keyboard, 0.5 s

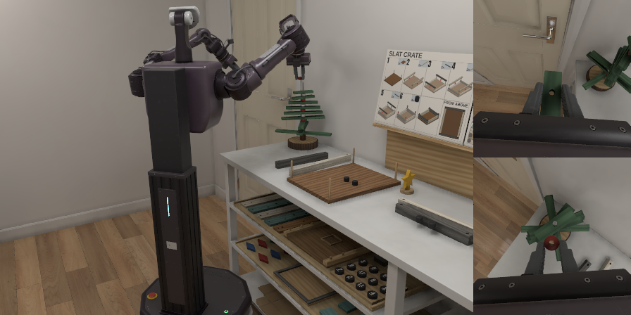R 304 294 2207, 12 94 32, 94 0 -35, 22. L 3 280 2396, 62 71 35, 49 0 -87, 29. Base. Camera 668, -1 30 95, 100 4 0

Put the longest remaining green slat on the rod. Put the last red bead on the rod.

R> d17 f8 w25 x22 L> x29
